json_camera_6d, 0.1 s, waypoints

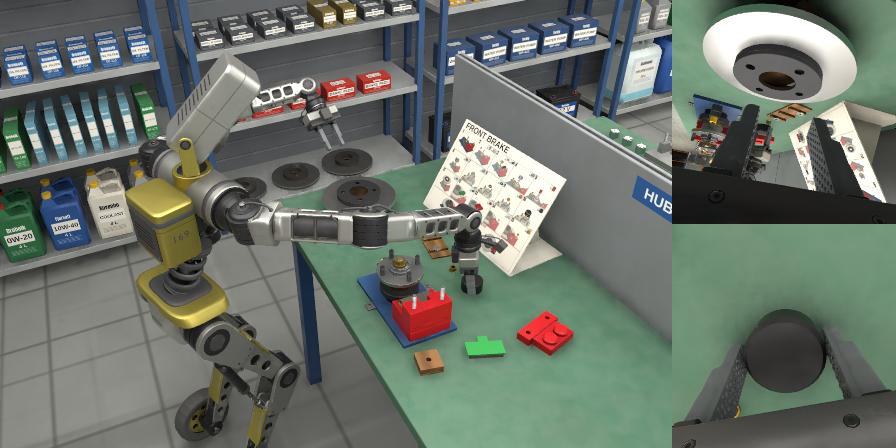R 364 155 1700, 18 82 55, -21 58 -79, 62. L -5 -258 2059, 43 90 -7, 82 -36 44, 40. Base. Camera 1149, -5 -81 -58
{"right": {"position": [0.364, 0.155, 1.700], "rotation": [0.960, -0.032, -0.277, -0.209, 0.576, -0.790], "gripper": 0.062}, "left": {"position": [-0.005, -0.258, 2.059], "rotation": [-0.370, 0.251, 0.894, 0.821, -0.362, 0.441], "gripper": 0.040}, "base": [0.000, 0.000, 0.000]}

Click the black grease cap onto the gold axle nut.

{"right": {"position": [0.364, 0.155, 1.700], "rotation": [0.960, -0.031, -0.277, -0.209, 0.576, -0.791], "gripper": 0.046}, "left": {"position": [-0.005, -0.258, 2.059], "rotation": [-0.364, 0.248, 0.898, 0.823, -0.364, 0.435], "gripper": 0.040}, "base": [0.000, 0.000, 0.001]}
